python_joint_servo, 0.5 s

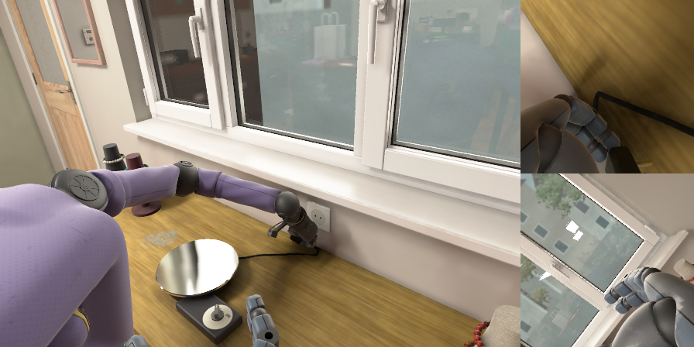R joints 54 26 -20 120 -87 54 -105, 464 -47 454, -43 90 9, 90 43 -4, 83, tips 17 -11 104, 26 92 107, 7 92 107. L joints 52 69 -55 76 43 -62 -13, 503 642 44, -29 68 -67, -86 12 50, 33, tips 15 -11 106, 26 -60 107, 7 -60 107. Torso joints 229. Camera 566 -234 697, -17 88 -43, 98 15 -8
right.servo_j([0.951, 0.446, -0.349, 2.093, -1.512, 0.943, -1.833])
right.gripper.move(0.083)
right.move_thumb(0.017, -0.011, 0.104)
right.move_index(0.026, 0.092, 0.107)
right.move_middle(0.007, 0.092, 0.107)
left.servo_j([0.906, 1.199, -0.958, 1.329, 0.756, -1.086, -0.233])
left.gripper.move(0.033)
left.move_thumb(0.015, -0.011, 0.106)
left.move_index(0.026, -0.060, 0.107)
left.move_middle(0.007, -0.060, 0.107)
torso.move(0.229)

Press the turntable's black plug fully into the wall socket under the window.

left.servo_j([0.883, 1.271, -1.015, 1.565, 0.605, -1.103, -0.343])
left.gripper.move(0.018)
left.move_thumb(0.021, -0.041, 0.099)
left.move_index(0.026, -0.040, 0.099)
left.move_middle(0.007, -0.048, 0.103)
